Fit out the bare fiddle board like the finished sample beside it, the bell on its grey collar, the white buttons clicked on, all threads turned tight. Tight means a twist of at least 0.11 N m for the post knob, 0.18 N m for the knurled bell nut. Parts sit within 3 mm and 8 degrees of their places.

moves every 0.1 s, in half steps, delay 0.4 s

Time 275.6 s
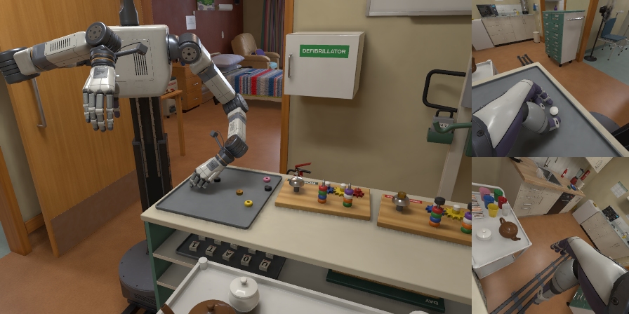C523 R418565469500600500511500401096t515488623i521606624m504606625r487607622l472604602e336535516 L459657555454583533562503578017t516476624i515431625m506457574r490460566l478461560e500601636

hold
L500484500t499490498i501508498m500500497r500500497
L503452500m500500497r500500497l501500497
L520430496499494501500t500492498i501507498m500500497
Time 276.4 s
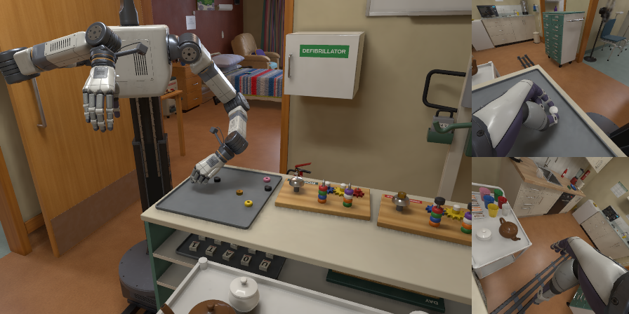C523 R418565469500600500511500401096t515488623i521606624m504606625r487607622l472604602e336535516 L459651555454583533562503578006t515468625i515438626m506456570r490460562l479461556e501600636

L587488485500460500500
L589490484500460500500
L589490484500460500500m500500501r500499501l500500501
L590490483500460500500
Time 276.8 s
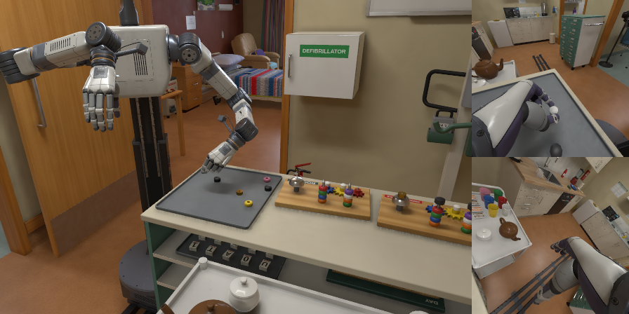C523 R418565469500600500511500401096t515488623i521606624m504606625r487607622l472604602e336535516 L472641553448582523545504589007t516469625i516438626m507456567r490459559l479460554e504596642

L589490484500460500500
L587490485501460499500
L587488483501460499500
L587488483500460500500
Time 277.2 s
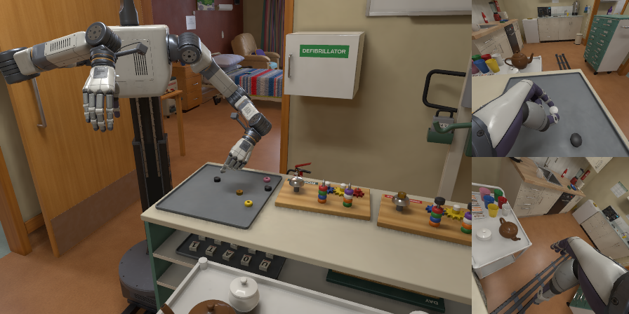C523 R418565469500600500511500401096t515488623i521606624m504606625r487607622l472604602e336535516 L490639549444582507517504598007t516469625i515438626m507456567r490459560l479460554e503594647

L587490483500460500500
L586490484500460500500
L586488484499460499500
L586488484499460499500
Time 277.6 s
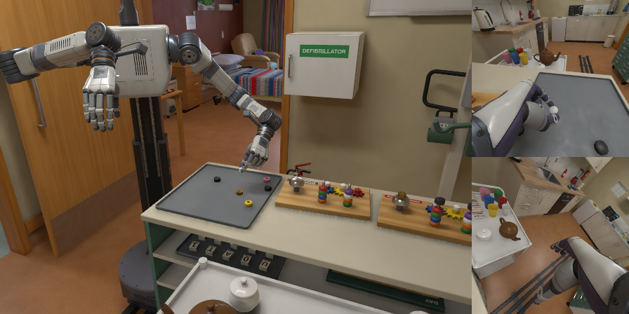C523 R418565469500600500511500401096t515488623i521606624m504606625r487607622l472604602e336535516 L508637545444582491489503599007t516469625i515438626m507456567r490458560l479460555e503593648

L584490486501460499500
L586488484501458499500
L584490483501458499500
L584488483500460500500t501494498i501506498
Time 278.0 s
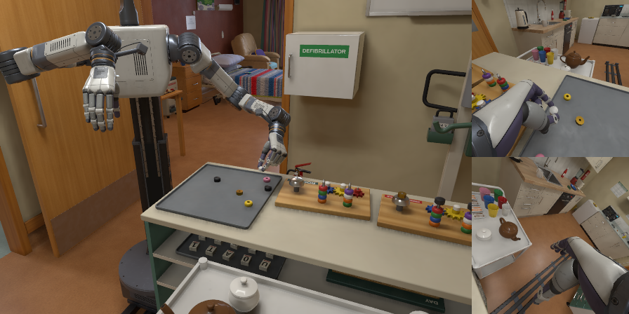C523 R418565469500600500510500401096t515488623i521606624m504606625r487607622l472604602e336535516 L526634541449582475462504592007t516469625i515438626m507456567r490458560l479460555e503593647

L584488483500460500500t501493498i501507498m500500499r500500499l500500499
L584488483500460500500t501494498i501506498
L584490483501460499500i501506498r499500498
L586490481500458497500t501493498i501507498m500500499l500500499
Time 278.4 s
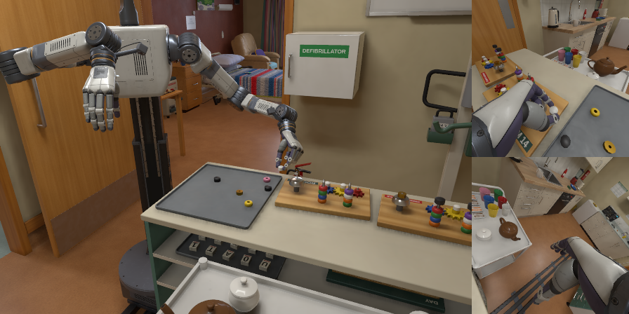C523 R418565469500600500510500401096t515488623i521606624m504606625r487607622l472604602e336535516 L544632537458582462437503578007t516469625i515438626m507456567r490458560l479460555e505594645

L583490481500458497500t501492498i501508498m500499498r500499498l500499498
L583488481500458500500t501491498r500499498
L583488481500460500500m500499498
L583490481501460499500m500500498r500499498l500500499
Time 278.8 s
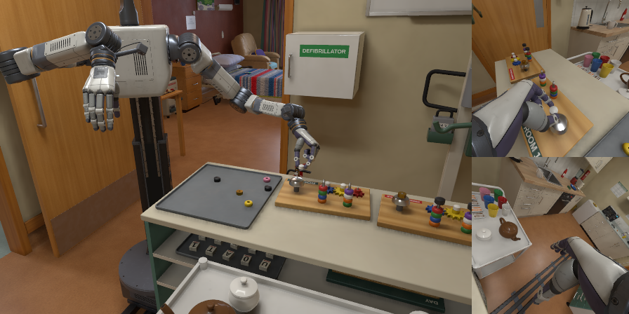C523 R418565469500600500510500401096t515488623i521606624m504606625r487607622l472604602e336535516 L562630533470582452418503557007t516469624i515438625m507456567r490459559l478460554e507594639

L581492480501460499500
L581490480501458499500
L579494480501458499500
L570502483501460499500
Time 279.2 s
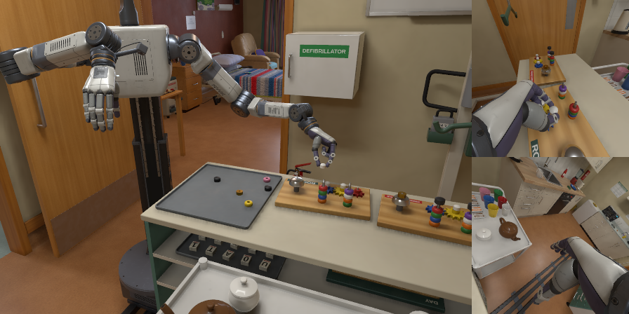C523 R418565469500600500510500401096t515488623i521606624m504606625r487607622l472604602e336535516 L579627529485582445405503531007t517468624i515438625m507455564r490458557l478459552e509596628

L560514485500460500500
L550534487500468500500
L543560488501482499500
L532574492501492499500
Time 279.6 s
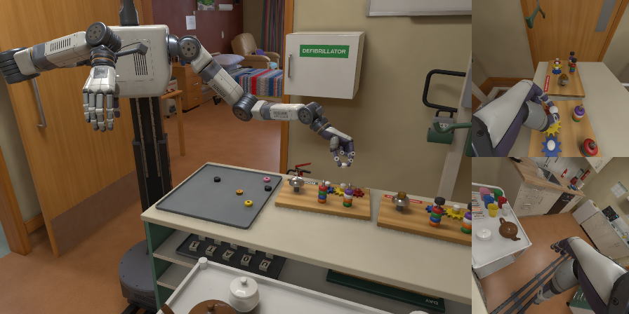C523 R418565469500600500510500401096t515488623i521606624m504606625r487607622l472604602e336535516 L596626526501582443400504503006t517468624i515438625m507455563r490457556l478459551e511596614

L518574495
L504556498
L500530500
L499510501t500495498i501506498
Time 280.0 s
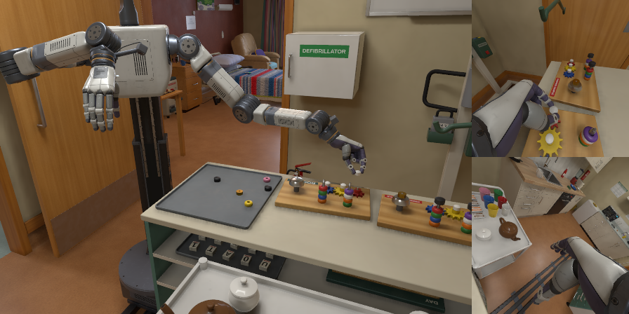C523 R417565469500600500510500401096t515488623i521606624m504606625r487607622l472604602e336535516 L607634523512582444401504485006t517468624i515438625m507455563r490457556l478459551e512594600

L500502500t500497499i500505499m500500502r500501502l501500501
Lm500501503r500501503l501501502
L500502500t500496499i500504499m500501504r500501503
Lr500501502l501501502
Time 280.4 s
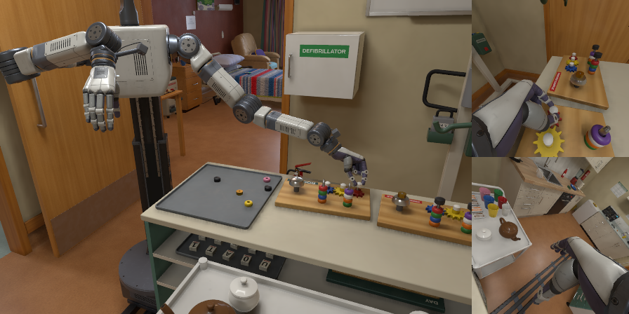C523 R418565469500600500511500401096t515488623i521606624m504606625r487607622l472604602e336535516 L609644523512582445401504484006t517468624i515438625m507455563r490457556l478459551e512593595

hold
hold
L499502501
L499504504
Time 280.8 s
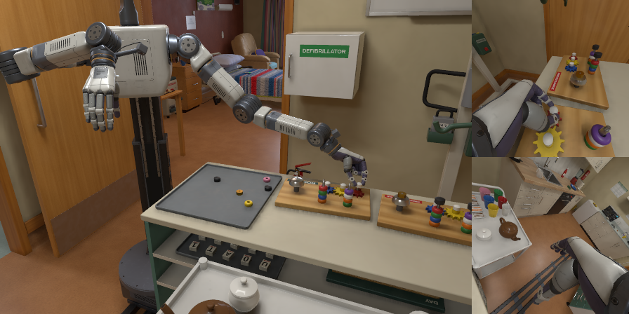C523 R418565469500600500511500401096t515488623i521606624m504606625r487607622l472604602e336535516 L609644523512582445401504484007t517469624i515438626m507456566r490458559l478460553e512593594

L500506503
L500506500
L500508500
L500510500
L500510500
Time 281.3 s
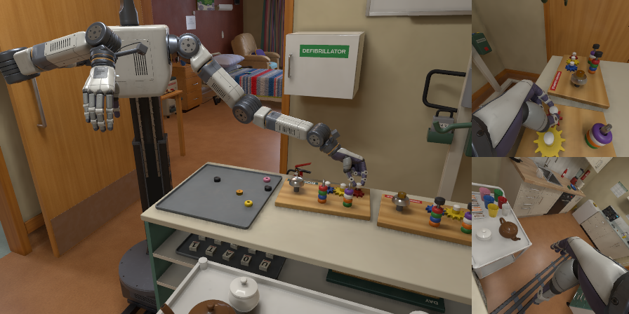C523 R418565469500600500511500401096t515488623i521606624m504606625r487607622l472604602e336535516 L608644523512582445401504484007t517469624i515438625m507456567r490459559l479460554e512593595

L500508500
hold
hold
hold
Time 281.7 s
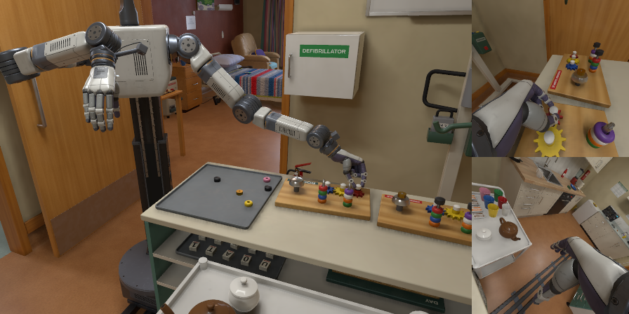C523 R418565469500600500510500401096t515488623i521606624m504606625r487607622l472604602e336535516 L608646523512582445401504484007t517469624i515438625m507456567r490459559l479460554e512593594

Lt500498500i500502500
Lt500501500i500501500
L500500500t500502500i500498500
Lt500503500i500497500
hold
Li500498500m500500501r500500501l500500501
Lt499501500m500501503r500501503l500500502
Lm500501504r500501505l500500503
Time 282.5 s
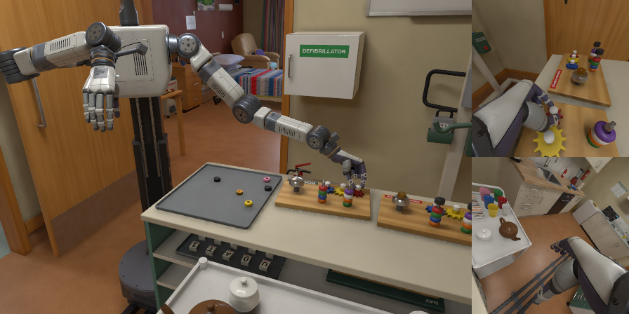C523 R418565469500600500511500401096t515488623i521606624m504606625r487607622l472604602e336535516 L608647523512582445401504484009t517470625i515437626m507456567r490459559l479460554e512593594

Ll500500503
L500498500m499500502
L500494500m499500502r500500502l500500502
L500488500
